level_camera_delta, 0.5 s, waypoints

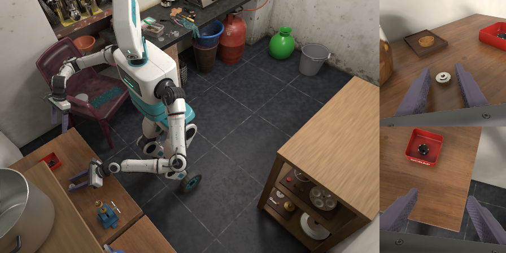R -755 1062 866, -30 89 -35, -76 0 65, 91. L -649 1167 575, -92 34 -20, -22 0 98, 46. Base. Camera 2040, -4 79 62, 100 5 0

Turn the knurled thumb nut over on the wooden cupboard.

R500501500500500500492 L501501498499500503500
